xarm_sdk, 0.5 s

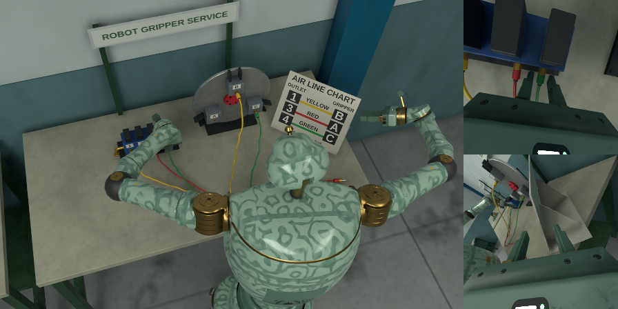R 541 -379 179, 30 88 -36, 74 -45 -50, 50. L 517 396 64, 34 7 -94, 22 -98 1, 28. Base. Camera -507 252 1647, 52 -6 -85, -7 -100 3
right.set_servo_cartesian([540.7, -379.2, 179.2, -125.7, -51.6, 10.9])
right.set_gripper_position(385)
left.set_servo_cartesian([517.5, 396.0, 63.8, 179.6, -20.1, 12.6])
left.set_gripper_position(215)
base.move(0.0, 0.0, 0.0)

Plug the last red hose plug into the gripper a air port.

right.set_servo_cartesian([541.2, -379.0, 178.9, -125.7, -51.5, 10.9])
left.set_servo_cartesian([497.8, 391.4, 105.9, 179.6, -20.1, 12.6])
